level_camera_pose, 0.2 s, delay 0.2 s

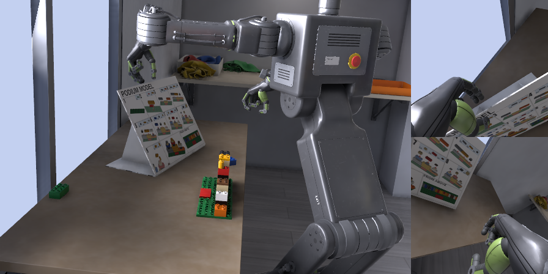R 217 398 1793, 0 100 -1, -71 0 70, 26, tips 17 18 107, 16 76 108, 6 43 74, -10 40 66, -21 39 59. L -193 272 1700, 36 92 -13, 86 -38 -33, 36, tips 15 -22 124, 23 -72 125, 6 -72 125, -10 -41 61, -22 -40 56. Base. Camera 1293, 2 27 96, 100 -6 0
R554599698500600499429500570026t500500500i500500500m500500500r500500500l500500500 L452568675536592487586462467036t500500500i500500500m500500500r500500500l500500500 B500500500

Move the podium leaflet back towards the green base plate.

R554599698499600499429500570026t499500500i500501500r500500501 L450556673536592487586462467051t500512500i501488500m500488500r500500504l500500502
